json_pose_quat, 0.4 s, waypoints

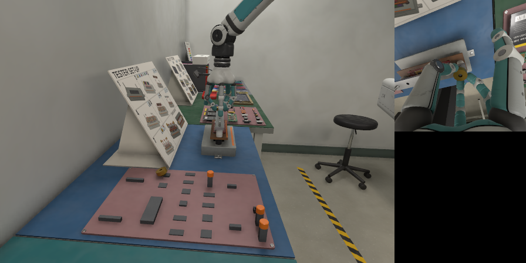R 640 -160 106, 0 0 -100, -79 -61 0, 24, tips 0 -20 146, 89 -29 145, 12 16 146, -11 16 146, -89 -29 145. Camera 358 720 322, 37 -87 -32, -92 -40 2
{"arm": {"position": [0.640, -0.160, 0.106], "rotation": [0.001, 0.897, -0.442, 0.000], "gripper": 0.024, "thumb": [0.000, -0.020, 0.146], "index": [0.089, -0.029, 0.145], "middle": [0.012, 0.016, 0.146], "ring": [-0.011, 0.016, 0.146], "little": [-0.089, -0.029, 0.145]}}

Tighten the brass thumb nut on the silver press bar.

{"arm": {"position": [0.640, -0.160, 0.107], "rotation": [0.001, 0.712, -0.702, -0.002], "gripper": 0.009, "thumb": [0.000, -0.013, 0.143], "middle": [0.007, 0.011, 0.143], "ring": [-0.008, 0.010, 0.143]}}
